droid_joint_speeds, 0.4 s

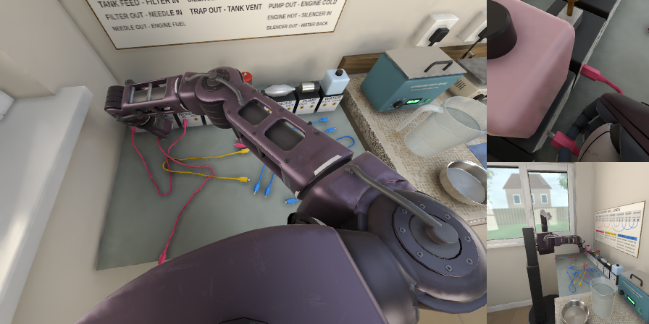R joints 84 -11 -105 52 -104 78 0, 574 130 32, 43 43 -80, -15 -84 -53, 2, tips 15 30 90, 15 50 91, 5 38 52, -8 37 47, -19 36 42. Torso joints 638. Base. Head -19 62. Camera 111 -22 519, 44 -16 -88, -33 -94 0

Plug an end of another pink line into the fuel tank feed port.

[-0.04, -0.11, 0.04, -0.33, 0.07, 0.02, -0.17, 1.00, 0.002, 0.016, -0.013, 0.004, -0.015, -0.012, 0.000, 0.000, 0.003, 0.000, 0.000, 0.000, 0.000, 0.000, 0.000, 0.000, 0.000, 0.000, 0.000, 0.00, 0.00]
